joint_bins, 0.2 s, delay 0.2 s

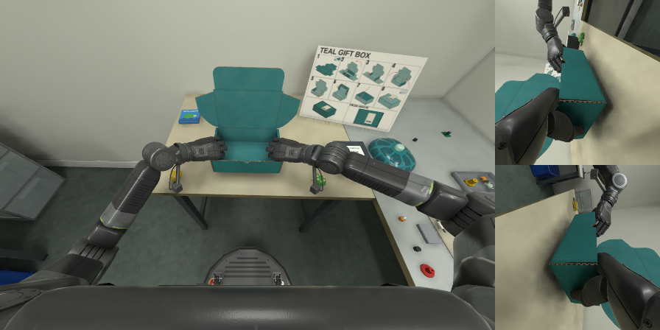R joints 51 54 -70 112 53 -23 -39, 499 -114 55, 69 11 -71, 2 98 17, 13, tips 11 32 126, 21 59 123, 5 61 123, -13 61 122, -27 62 109. L joints 20 32 -22 112 59 -54 -70, 497 119 60, 68 -12 -73, -2 98 -17, 13, tips 10 -31 126, 21 -59 124, 5 -59 124, -12 -61 121, -28 -61 110. Torso joints 277. Base. Head 0 52. Camera 91 0 556, 57 0 -82, 0 -100 0

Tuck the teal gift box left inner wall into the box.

148 125 130 123 162 101 132 109 129 130 129 128 128 128 127 126 128 127 131 128 128 131 128 147 123 130 122 133 101 150 108 128 128 128 128 127 128 127 127 128 128 125 128 128 125 127 128 128 128 128 128 128
